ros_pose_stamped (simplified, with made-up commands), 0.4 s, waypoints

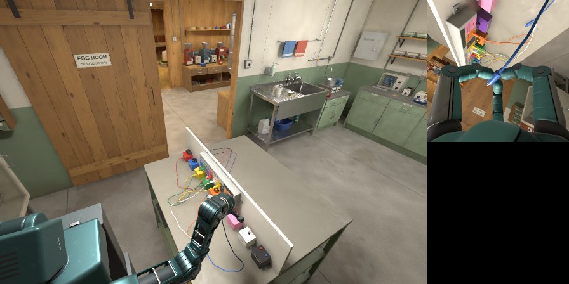R -98 522 1205, -57 16 -81, -9 -99 -13, 14, tips 0 -17 136, 13 7 136, -13 7 136. Base. Camera 384 205 1943, -71 42 -56, 49 87 3
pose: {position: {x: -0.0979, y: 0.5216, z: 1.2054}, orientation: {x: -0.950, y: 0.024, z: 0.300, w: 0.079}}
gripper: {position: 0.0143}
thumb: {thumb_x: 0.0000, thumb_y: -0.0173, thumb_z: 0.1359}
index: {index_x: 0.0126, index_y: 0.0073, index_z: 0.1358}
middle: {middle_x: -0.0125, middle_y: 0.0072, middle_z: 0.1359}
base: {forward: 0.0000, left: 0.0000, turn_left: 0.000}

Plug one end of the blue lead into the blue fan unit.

pose: {position: {x: -0.0743, y: 0.5224, z: 1.3073}, orientation: {x: -0.902, y: 0.070, z: 0.411, w: 0.108}}
gripper: {position: 0.0000}
thumb: {thumb_x: 0.0000, thumb_y: -0.0136, thumb_z: 0.1338}
index: {index_x: 0.0113, index_y: 0.0041, index_z: 0.1337}
middle: {middle_x: -0.0130, middle_y: 0.0059, middle_z: 0.1358}
base: {forward: 0.0005, left: 0.0000, turn_left: 0.000}
